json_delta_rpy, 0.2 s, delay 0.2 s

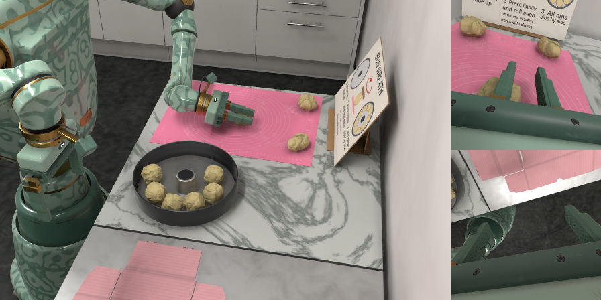R 342 -419 308, 0 0 -100, 0 -100 0, 110. L 539 226 45, 97 9 -21, 9 -100 0, 30. Base. Camera 794 -999 964, -20 74 -64, 97 26 0

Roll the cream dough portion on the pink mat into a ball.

{"left": {"position": {"x": -17.2, "y": 35.4, "z": 1.6}}}
